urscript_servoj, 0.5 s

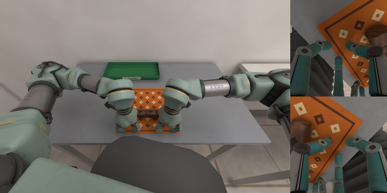R joints 89 16 -98 122 -127 101 61, 356 -15 28, 0 0 -100, -97 -25 0, 34, tips 0 -25 147, 22 12 147, -22 12 147. L joints 78 40 -87 141 -138 116 77, 315 149 28, 0 0 -100, 97 25 0, 33, tips 0 25 147, 22 -12 147, -21 -12 147. Torso joints 287. Camera 101 20 519, 64 16 -76, 24 -97 0
servoj([1.5475, 0.2827, -1.7066, 2.1265, -2.2150, 1.7572, 1.0570]) # right
rq_move(194) # right
set_thumb([0.000, -0.025, 0.147]) # right
set_index([0.022, 0.012, 0.147]) # right
set_middle([-0.022, 0.012, 0.147]) # right
servoj([1.3641, 0.6913, -1.5238, 2.4677, -2.4144, 2.0170, 1.3437]) # left
rq_move(195) # left
set_thumb([0.000, 0.025, 0.147]) # left
set_index([0.022, -0.012, 0.147]) # left
set_middle([-0.021, -0.012, 0.147]) # left
set_torso([0.287])

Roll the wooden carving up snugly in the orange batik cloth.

servoj([1.5124, 0.2806, -1.7367, 2.1159, -2.2559, 1.7350, 1.0663]) # right
set_thumb([0.000, -0.025, 0.146]) # right
servoj([1.3265, 0.6944, -1.5579, 2.4471, -2.4598, 1.9868, 1.3306]) # left
rq_move(194) # left
set_index([0.022, -0.013, 0.147]) # left
set_middle([-0.021, -0.013, 0.147]) # left
